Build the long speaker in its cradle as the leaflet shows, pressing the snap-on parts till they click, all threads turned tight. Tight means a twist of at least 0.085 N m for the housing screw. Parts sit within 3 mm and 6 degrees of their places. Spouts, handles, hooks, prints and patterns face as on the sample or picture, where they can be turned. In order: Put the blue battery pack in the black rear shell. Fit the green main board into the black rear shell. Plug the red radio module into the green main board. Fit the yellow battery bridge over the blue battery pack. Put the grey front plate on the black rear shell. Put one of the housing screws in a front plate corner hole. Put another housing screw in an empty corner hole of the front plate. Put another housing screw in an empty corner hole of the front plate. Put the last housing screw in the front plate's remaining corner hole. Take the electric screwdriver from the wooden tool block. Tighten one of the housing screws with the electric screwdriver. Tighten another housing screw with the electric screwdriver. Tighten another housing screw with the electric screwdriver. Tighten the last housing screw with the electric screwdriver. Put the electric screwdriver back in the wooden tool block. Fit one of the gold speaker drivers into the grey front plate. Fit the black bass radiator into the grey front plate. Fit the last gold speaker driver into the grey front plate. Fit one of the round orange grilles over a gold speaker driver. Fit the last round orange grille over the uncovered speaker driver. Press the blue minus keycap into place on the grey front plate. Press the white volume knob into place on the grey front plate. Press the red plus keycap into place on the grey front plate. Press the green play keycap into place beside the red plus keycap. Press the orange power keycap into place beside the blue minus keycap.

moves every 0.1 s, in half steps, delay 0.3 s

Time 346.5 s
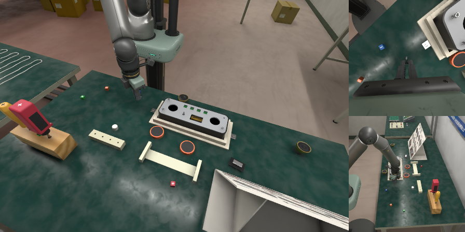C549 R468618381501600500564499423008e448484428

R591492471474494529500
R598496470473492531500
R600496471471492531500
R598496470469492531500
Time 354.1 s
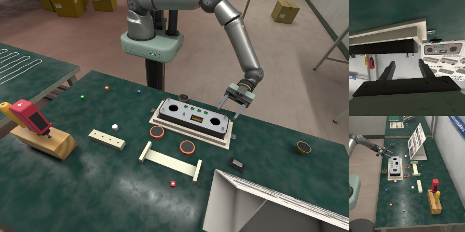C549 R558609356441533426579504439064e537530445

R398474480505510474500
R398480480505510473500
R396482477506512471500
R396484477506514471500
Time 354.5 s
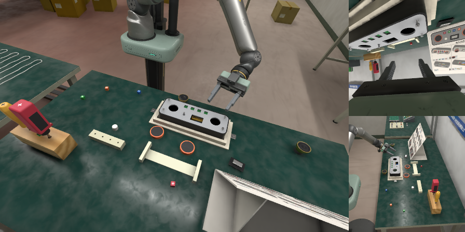C549 R538597351445549432574490434064e525508443

R398484480506514471500
R398482480508516471500
R396482479508518471500
R398484480508516471500
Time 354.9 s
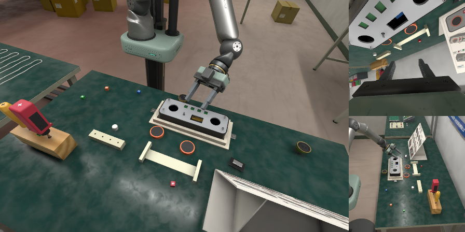C549 R518593347451561438565479427064e510494439

R398484480510518471500
R398482480509520473500
R398482480509520473500
R400482482511520474500
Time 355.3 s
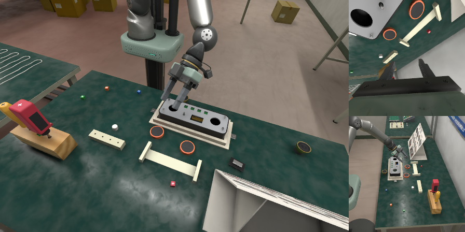C549 R493589342460576450547470417064e492485436

R398482480511520474500
R400482480513522474500
R400480480513522476500
R398482480512522478500
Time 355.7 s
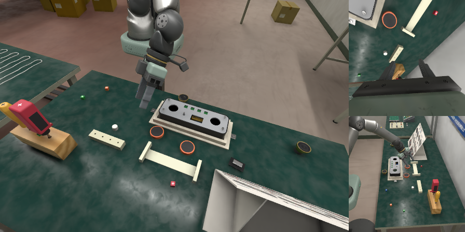C549 R473586338468586460530469410064e473482432

R398482480512522478500
R398482480514522478500
R400480480514522480500
R400480482514520482500
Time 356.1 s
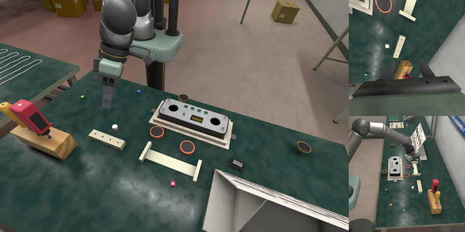C549 R451581333478594474509475404064e455484427

R398480482513520484500
R396482479513520486500
R398482478513520486500
R404486481513518488500
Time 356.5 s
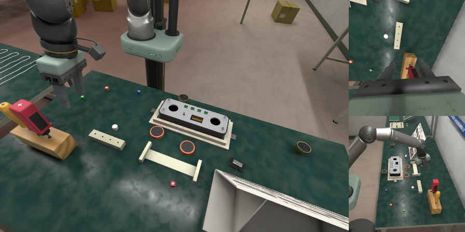C549 R428577329489599487490486401064e441491421

R418496484510514492500
R440504486507510495500
R469508492
R490510498
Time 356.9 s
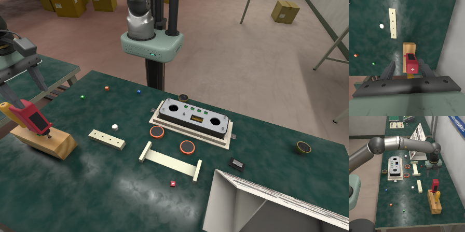C549 R407573324498600498475497403064e429507412

R500504500500500500500
hold
hold
hold
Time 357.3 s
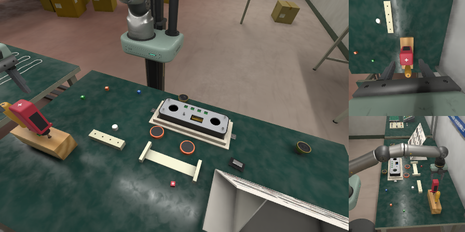C549 R401575323500600500472500404064e427513409

R500500500
hold
hold
R502524500500504500500
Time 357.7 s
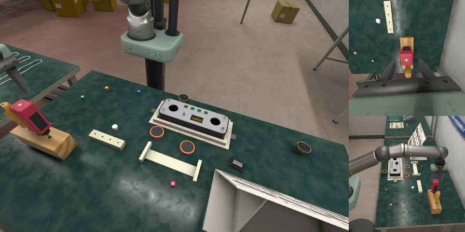C549 R401575323500600500472500404064e427513409

R504552499500508500500
R504576499500508500500
R504586499500506500500
R502574500500504500500
R500550500
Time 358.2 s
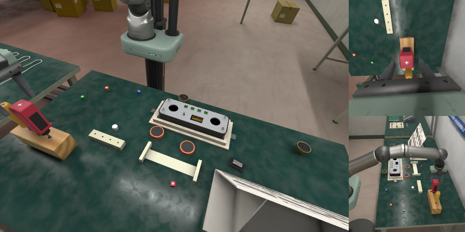C549 R401583323500600500469500405064e427514408

R500522500
hold
hold
hold
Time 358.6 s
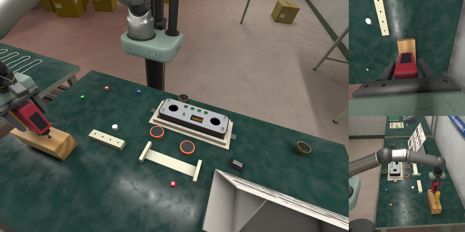C549 R402596323500600500466500406064e426517407

R500500500500500500460
R500500500500500500460
R500500500500500500460
R500500500500500500490
R500492500500500500490
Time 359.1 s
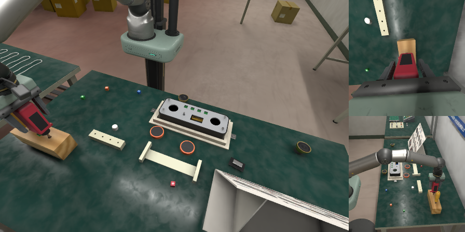C549 R402597323500600500467500406043e426517407

R500482500500500500490
R500456500
R500428500
R504408503
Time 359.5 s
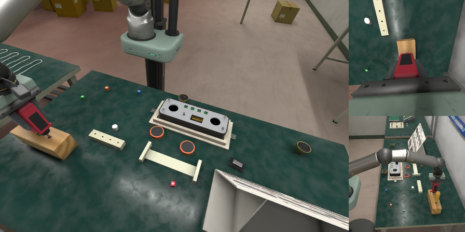C549 R402595322500600500467500406042e426517407

R507400504
R530414512
R564446527
R588474538
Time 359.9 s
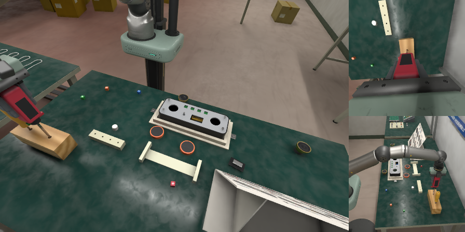C549 R402577323500600500466500406042e428511410

R598490542
R598498542e552440537
R598502542e550448534
R598502542
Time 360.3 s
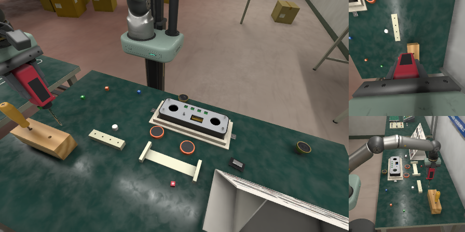C549 R419570330500600500466499406042e436496418

R596500541
R598500540
R598500540
R598502542
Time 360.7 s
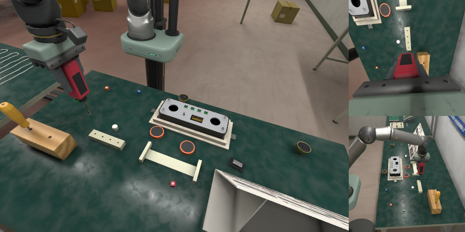C549 R443571341500600500466499406042e446485426

R598502542
R596500539
R596500539
R598502542
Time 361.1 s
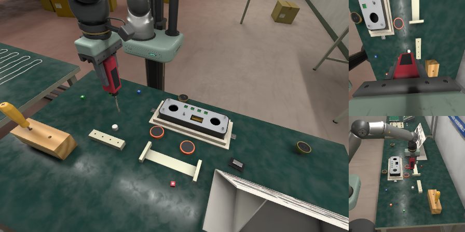C549 R462572349500600500466500406042e454479433

R598504542
R588510538
R577520532502500500500
R555522523
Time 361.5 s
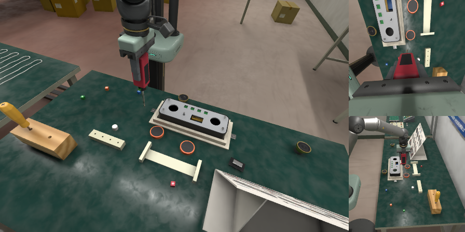C549 R484573358500600500467500406042e462476437

R524520511
R504512503
hold
hold
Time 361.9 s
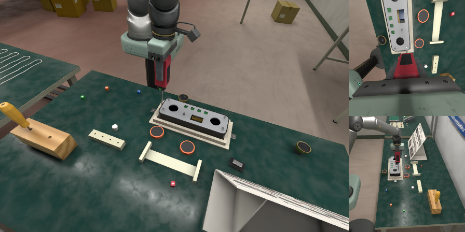C549 R496577363499600500467500406042e466477437

R500498500
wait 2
R502500498
R505504497
R507506497
R505506497
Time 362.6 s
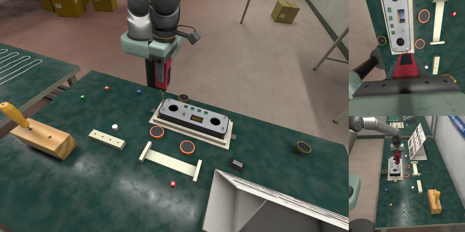C549 R496578363499600501466500406042e466477437

R502504498
R500504500
R500506500
R500508500
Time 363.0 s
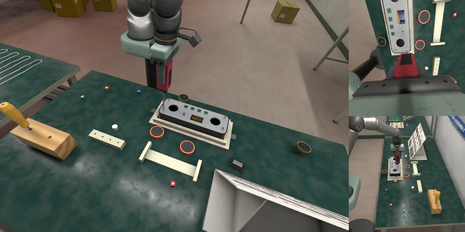C549 R497580362499600501467500406042e467478436

R500508500
R500510500
hold
hold
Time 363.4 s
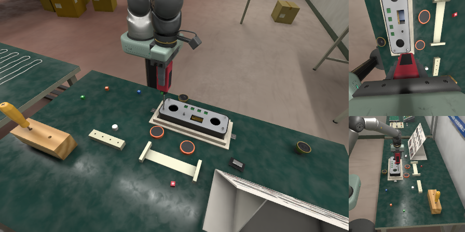C549 R497581362499600501467500406042e467478435

R500512500
hold
hold
hold
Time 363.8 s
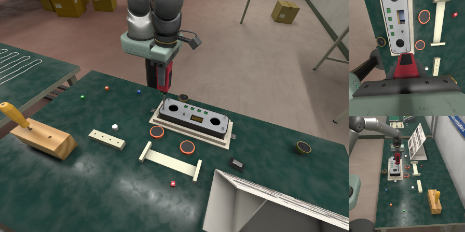C549 R497581362499600501467501406042e467478435

R500512500
hold
hold
R500512500
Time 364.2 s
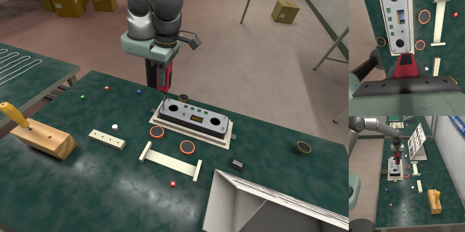C549 R497581362499600501467501406042e467478435

hold
hold
R500512502
hold
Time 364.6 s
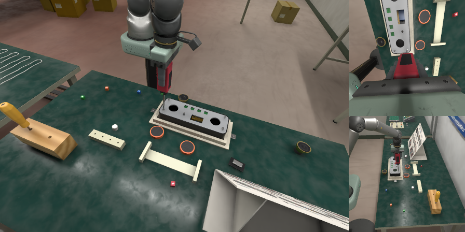C549 R497581362499600501467501406042e467479435

hold
R500512500
hold
hold
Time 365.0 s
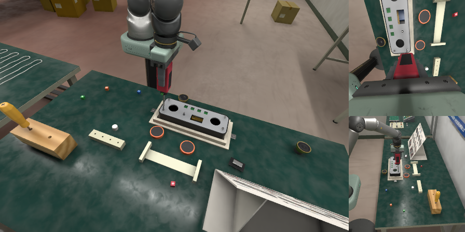C549 R497582362499600500467500406042e467478435

R500512500
hold
hold
R500512500
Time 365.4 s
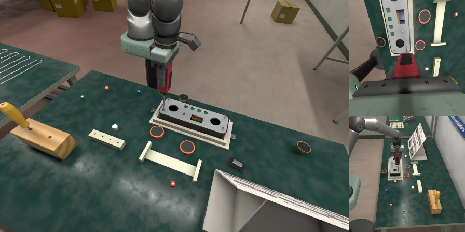C549 R497582362499600501467500406042e467479435

hold
hold
R500512500
hold
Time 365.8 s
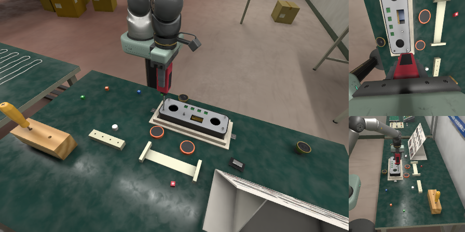C549 R497582362499600501467500406042e467479434

hold
hold
hold
hold
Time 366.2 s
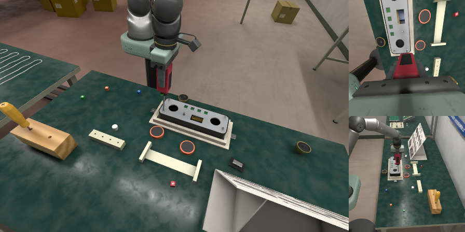C549 R497583362499600501467500406042e467479434

R500510500
hold
hold
hold
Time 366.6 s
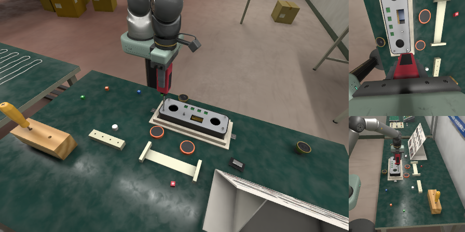C549 R497583362499600501467500406042e467479434

hold
hold
hold
hold
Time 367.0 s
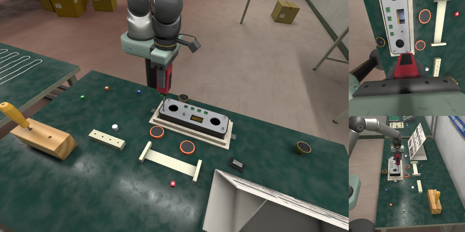C549 R497583362499600501467500406042e467479434

hold
hold
hold
hold
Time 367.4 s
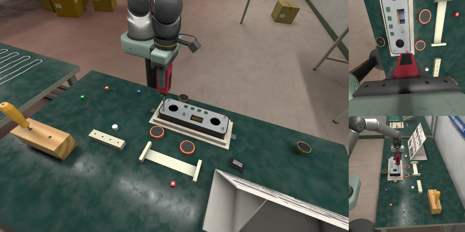C549 R497583362499600501468500405042e467479434

hold
R500506500498500500500
R500504500498494500500
R500500500
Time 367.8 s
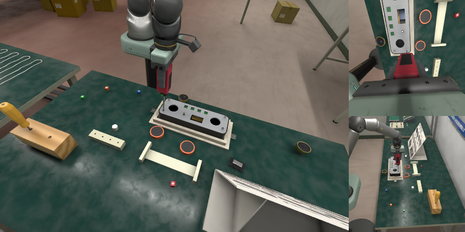C549 R497583362499600501468500405042e467479434

R500496500
R500490500
R500482500
R503472505
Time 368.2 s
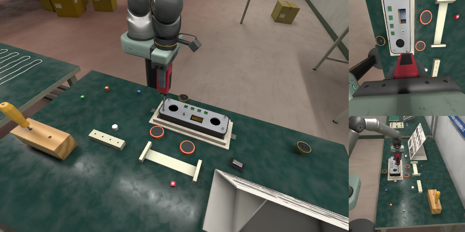C549 R497583362499600500471500404042e467479434

R506466513500502500500
R514470542500504500500
R524482566502506500500
R526496564
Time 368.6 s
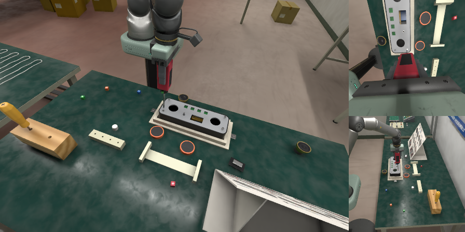C549 R497578364500600500470500405042e467477437

R519508549500504500500
R509512526
R502510511
hold
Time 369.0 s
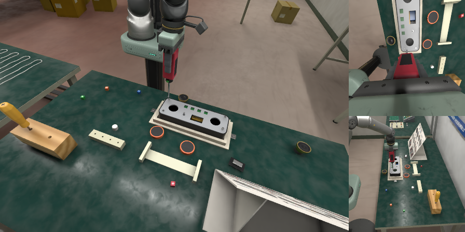C549 R502577377499600500466500406042e467472446

R500500500
hold
hold
hold
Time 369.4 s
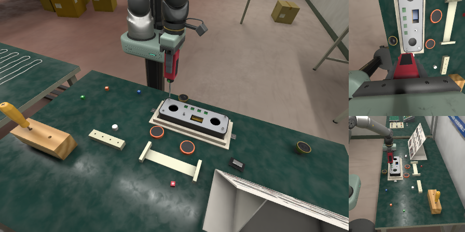C549 R502578378500600500466500406042e468472446

R500500500
R500506500
R500508500
R500508500
R500506500
R500508500
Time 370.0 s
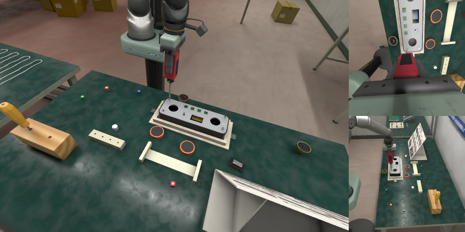C549 R502580377500600500466500406042e468472445

R500508500
R500508500
R500510500
R500512500
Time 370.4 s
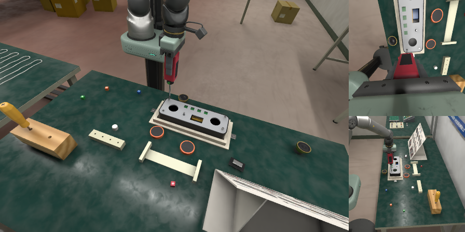C549 R502581377499600500466500406042e468472445

hold
hold
R500512500
hold
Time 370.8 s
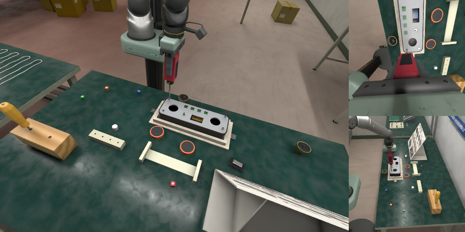C549 R502581377499600500466500406042e468473444

R500512500
hold
R500512500
hold
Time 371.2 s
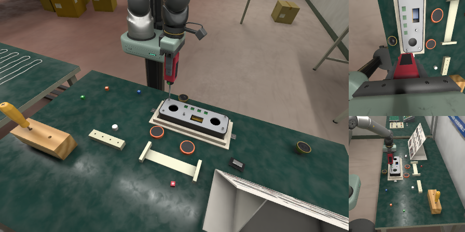C549 R502581377499600500466500406042e468473444

R500512500
hold
R500512500
R500512500
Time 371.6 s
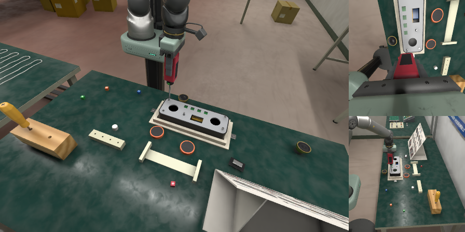C549 R502581377499600500466500406042e468473444

hold
R500512500
hold
hold
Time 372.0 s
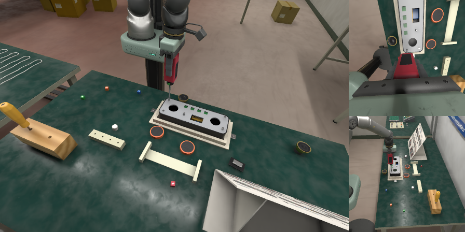C549 R502582377499600500466500406042e468473444

R500512500
hold
R500512500
hold
